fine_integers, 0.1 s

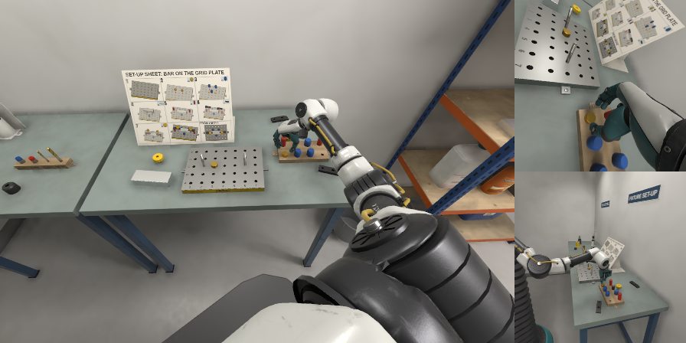R 499 -502 70, 0 -1 -100, 92 39 -1, 37, tips 15 21 124, 23 73 125, 6 73 125, -10 41 66, -21 39 60. Base. Head -35 50. Camera 55 -50 679, 52 -37 -77, -58 -81 0
49942,-50193,6997,17407,26147,-132,3675,1502,2113,12391,2340,7286,12508,645,7289,12500,-982,4061,6609,-2118,3894,5964,0,0,0,-6185,8788

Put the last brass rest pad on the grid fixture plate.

49961,-50267,6964,17426,26134,-127,3691,1516,2127,12395,2337,7282,12511,642,7350,12501,-985,4064,6568,-2092,3887,5969,0,-8,2,-6184,8788
